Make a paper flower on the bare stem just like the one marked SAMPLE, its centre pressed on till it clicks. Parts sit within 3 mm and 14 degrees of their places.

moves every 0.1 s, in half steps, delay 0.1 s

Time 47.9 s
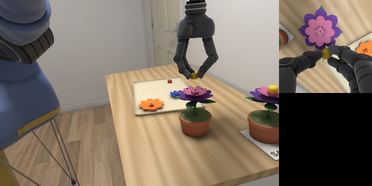C523 R542550403500600500417500556012t500481676i515516678m485515678e485433315

hold
hold
R493498489
R491500475
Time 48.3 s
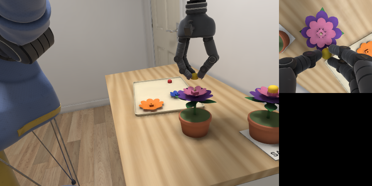C523 R542551402500600500418500557012t500481676i515516678m485515678e484433315

R486500460
R485502452
R488506463
R492508479
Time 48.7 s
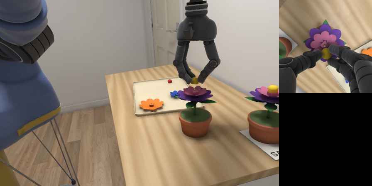C523 R540552394500600500418500557012t500481676i515516678m485515678e477433310

R497510492
R498510498
R498510502
R496510502
